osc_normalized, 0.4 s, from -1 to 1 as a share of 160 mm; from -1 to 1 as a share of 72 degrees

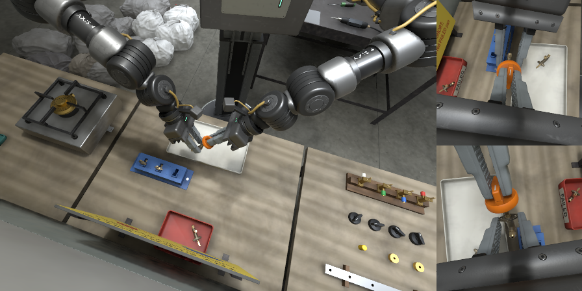R 548 -151 985, 28 49 -82, 96 -19 21, 28. L 547 -106 1027, 3 -69 -72, -93 24 -27, 10. Base. Camera 822 -107 1562, -43 3 -90, -5 100 5

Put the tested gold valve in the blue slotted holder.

[0.000, 0.000, 0.000, 0.000, 0.000, 0.000, 1.00, -0.009, 0.133, 0.156, 0.000, 0.000, 0.000, 1.00, 0.000, 0.000, 0.000]
